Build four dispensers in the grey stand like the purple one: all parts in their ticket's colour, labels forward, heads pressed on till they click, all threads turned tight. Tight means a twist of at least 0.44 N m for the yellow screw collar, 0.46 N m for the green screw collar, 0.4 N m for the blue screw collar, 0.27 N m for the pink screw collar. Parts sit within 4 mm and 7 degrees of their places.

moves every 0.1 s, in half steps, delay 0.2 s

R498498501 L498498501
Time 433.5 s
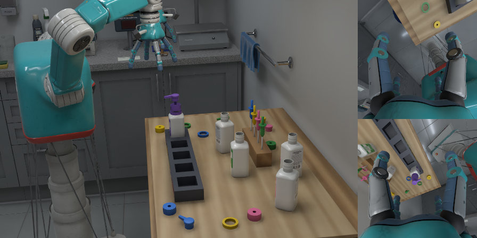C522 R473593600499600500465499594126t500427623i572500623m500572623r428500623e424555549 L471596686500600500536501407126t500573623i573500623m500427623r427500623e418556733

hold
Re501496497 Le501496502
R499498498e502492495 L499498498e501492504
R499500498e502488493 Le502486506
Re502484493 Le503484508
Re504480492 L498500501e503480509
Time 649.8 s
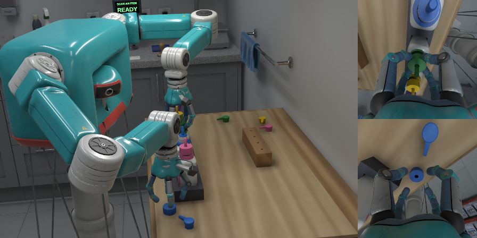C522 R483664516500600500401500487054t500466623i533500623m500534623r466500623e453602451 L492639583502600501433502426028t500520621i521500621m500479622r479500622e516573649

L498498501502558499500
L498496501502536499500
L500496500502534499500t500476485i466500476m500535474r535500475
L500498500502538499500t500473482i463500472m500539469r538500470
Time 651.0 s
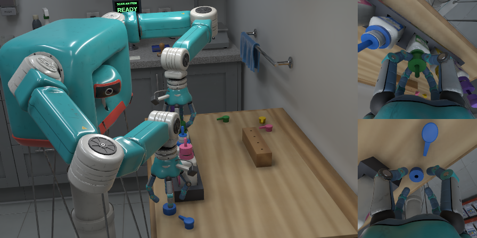C522 R483664516500600500401500487054t500466623i533500623m500534623r466500623e453602451 L492639583502600501401501513028t500520621i521500621m500479622r480500622e516571649

hold
hold
hold
R499504503 L500498500500490500500t500471480i461500469m500541466r540500467
R497512503 L500498500499480498500t500479488i471500482m500531480r531500481
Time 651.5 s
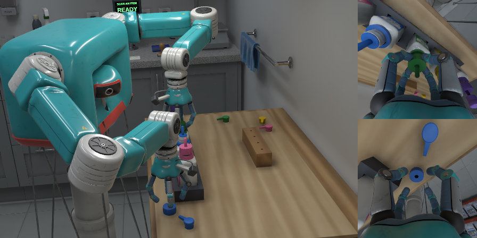C522 R483664516500600500401500487054t500466623i533500623m500534623r466500623e453602451 L492639583502600502400502509028t500520621i521500621m500479622r480500622e516571649

R495518504 L499498503499484498500t500492497i489500496m500512495r512500495
R496522506 Lt500501500i500500501m500499500r499500500
R497524503 L498496501500498500500t500502500i502500500m500498500r499500500
R498522501t500505500i495500500m500495500r505500500 Lt500503500i502500500m500498500r498500500
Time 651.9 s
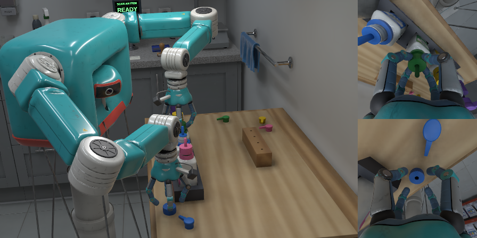C522 R482668517500600500401500487054t500466623i533500623m500534623r466500623e453604452 L492639583502600501400502499030t500521622i522500622m500478623r478500622e516572649

R500516500t500512500i488500500m500488500r512500500 Lt500503499i503500499m500497499r497500499
R498510501t500504499i497500499m500497499r503500499 Lt500507500i506500500m500494500r493500500
Rt500508497i488500496m500488496r512500496 Lt500506501i506500501
Rt500504500i495500500m500495500r506500500
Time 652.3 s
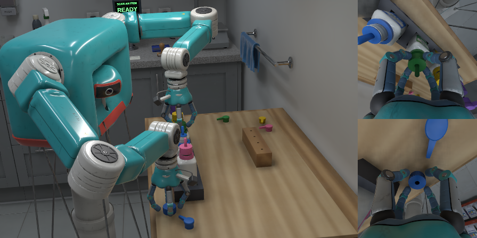C522 R482672517500600500401500487039t500474623i526500624m500527623r473500623e452606452 L492639583502600501400502499038t500526621i526500622m500474622r475500622e516571649

Rt500506499i491500498m500491498r508500498 Lm500497501
Rt500510496i485500494m500486494r514500494 Lt500501501
Rt500515492i477500488m500478488r522500488
Rm500479489r521500489
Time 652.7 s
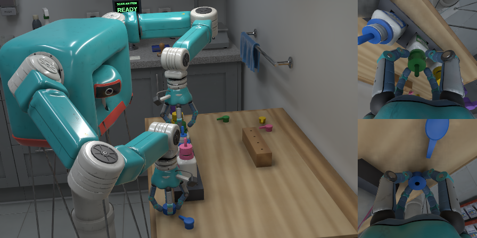C522 R482672517500600500401500487031t500477622i522500622m500522622r478500622e452606452 L492639583502600501400502499047t500530623i530500623m500470623r470500623e516571649

R500496500i479500489r520500490 L498496501
R500484500t500513494 L498484501r499500501
R498468501 L498468501
R498440501 L502444506i501500500
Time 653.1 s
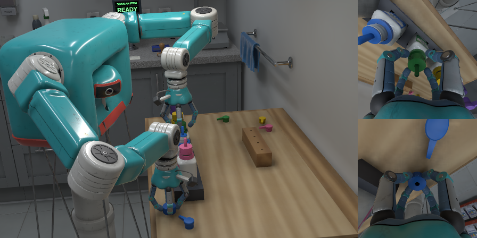C522 R483671517500600500401500487030t500478622i521500622m500521622r478500621e452606452 L492638583502600501400502499048t500531623i530500623m500469623r470500623e516571649

R497416503 L506424517500498500500
R496398512 L516422539500492500500
R491396522500496500500 L526434561500484500500
R489412529500480500500 L536460581500474500500
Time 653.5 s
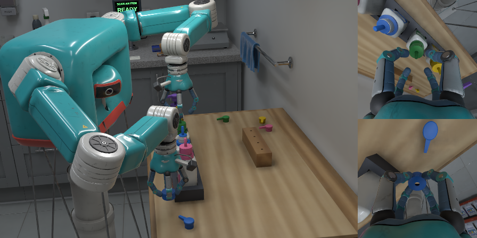C522 R482652519500600500401500487030t500478622i521500622m500521622r478500621e455598451 L495623588502600501400502495048t500531623i531500623m500469623r469500624e514562655

R488434532500460500500 L542486591501468502500
R491450533500444500500 L543508595501468502500e464500605
R493458534500432500500 L542522593500468500500e458504596
R493464534498426501500 L542530591500468500500e456512589
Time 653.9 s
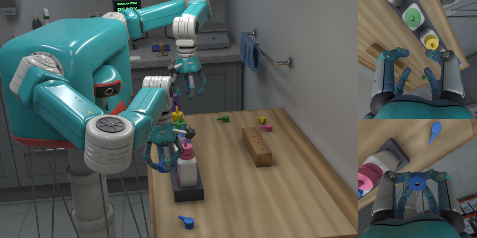C522 R480640524501600500408501461030t500478622i521500622m500521622r478500621e462591454 L503620605501600501403501475048t500531623i531500623m500469623r469500624e508560676

R493468534499424503500 L541536589500468500500e453512581
R495470534501424502500 L543540589500468500500
R499472532500424500500 L542542585499470498500
R501476532500424500500 L539544584499470498500
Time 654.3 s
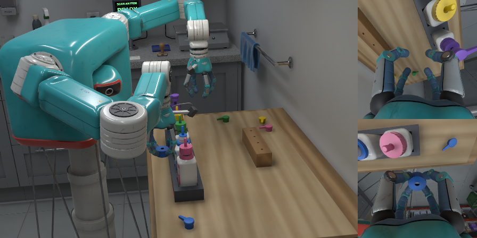C522 R479633531500600500442500418030t500478622i521500622m500521622r478500621e468586460 L512628625500600501412501453048t500531623i531500623m500469623r469500624e498562694

R501478532500424500500 L538548586500470500500
R503480531500426500500 L540552586500470500500
R503480531500424500500 L538552582500470500500
R505482530500424500500 L538552580500472500500
